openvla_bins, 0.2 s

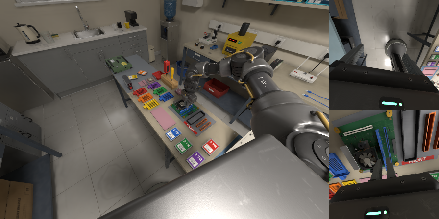R 164 -31 822, 0 64 77, 58 63 -52, 13. L -549 51 304, 0 64 77, 92 -30 25, 110. Base. Camera 704, 0 -64 -77

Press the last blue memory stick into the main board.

129 128 104 127 134 135 29 128 128 128 128 128 128 255 128 128 128
